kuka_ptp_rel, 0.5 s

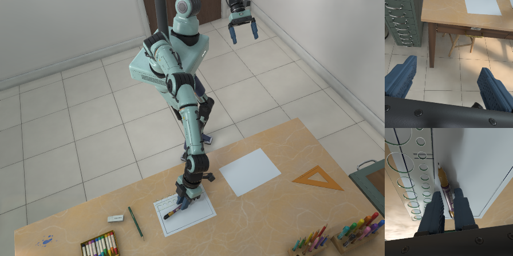R joints 38 61 -33 44 -5 52 77, 295 -718 771, -22 -36 -90, 85 -52 0, 19. L joints -11 -3 -6 146 85 19 46, 306 56 996, 46 -62 -63, -79 -61 2, 94. Torso joints 328. Camera 626 -1130 1882, -31 54 -78, 92 39 -10

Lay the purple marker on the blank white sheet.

R: PTP_REL {A1 -0.10, A2 -0.15, A3 -0.03, A4 0.09, A5 -0.02, A6 0.10, A7 0.01}
R: GRIP(0.0)
